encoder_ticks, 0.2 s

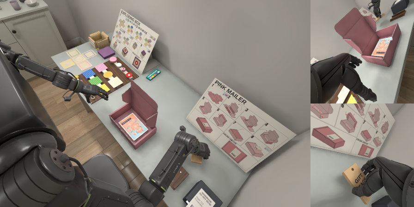R joints 15 30 -16 87 1 -71 57, 542 -362 87, 2 -1 -100, 77 -64 2, 46, tips 13 9 105, 17 69 105, 3 66 105, -10 62 102, -23 64 92. L joints -9 68 -42 135 5 -38 46, 323 186 127, 11 -7 -99, -84 52 -13, 81, tips 13 10 103, 18 -89 104, 4 -90 105, -10 -90 102, -23 -88 86. Torso joints 860. Base. Camera 186 -382 858, 41 39 -82, 74 -67 5
2215,2386,1868,3040,2062,1240,2691,46,13,9,105,17,69,105,3,66,105,-10,62,102,-23,64,92,1948,2825,1570,3584,2106,1614,2574,81,13,10,103,18,-89,104,4,-90,105,-10,-90,102,-23,-88,86,860,0,0,2048

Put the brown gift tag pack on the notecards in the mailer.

2072,2438,1880,3251,2075,1224,2681,31,14,27,102,17,58,104,3,59,104,-10,60,101,-23,64,92,1949,2824,1570,3584,2106,1613,2573,81,12,10,104,18,-90,104,3,-90,106,-10,-89,102,-23,-87,86,860,0,0,2048
